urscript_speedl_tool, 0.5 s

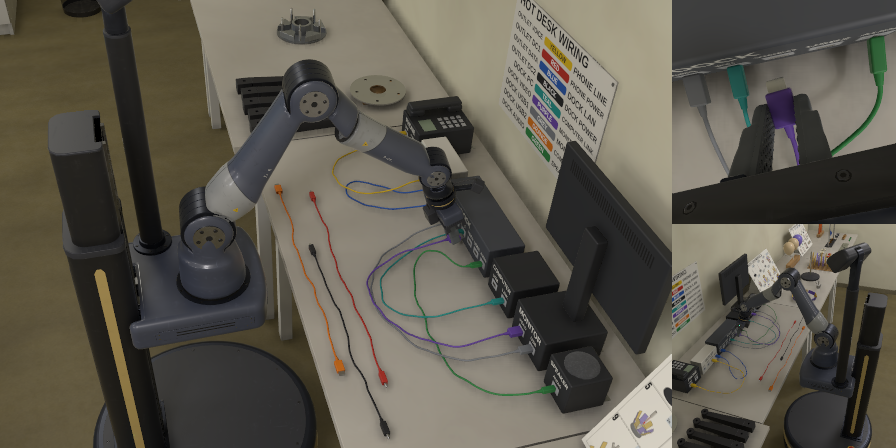R 296 1221 1399, 31 95 11, 34 0 -94, 19. Base. Camera 1280, 1 65 76, 100 -2 0

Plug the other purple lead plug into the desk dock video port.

speedl(in_tool([0.002, 0.006, 0.038, -0.04, 0.01, 0.12]), a=5)
rq_move(255)
set_base([0.000, 0.000, 0.000])
